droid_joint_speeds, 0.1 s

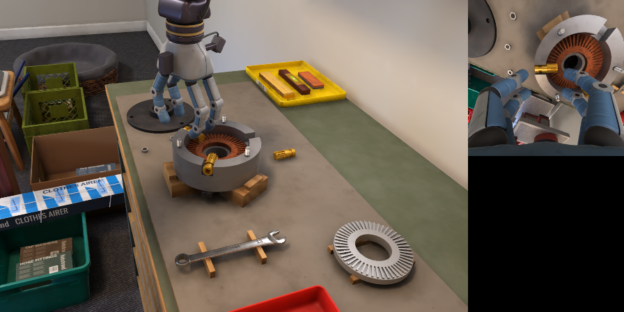R joints -28 21 101 1 59 88, 778 251 121, -1 0 -100, 50 -87 -1, 56, tips 19 -36 147, 18 36 146, -18 35 146, -18 -35 147. Torso joints 293. Base. Camera 617 -377 483, 31 77 -56, 94 -35 4

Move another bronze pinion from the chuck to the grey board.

[-0.01, 0.01, 0.01, 0.00, -0.02, 0.01, 0.56, 0.000, 0.000, 0.000, 0.000, 0.000, 0.000, 0.000, 0.000, 0.000, 0.000, 0.000, 0.000, 0.000, 0.000, 0.000, 0.00]
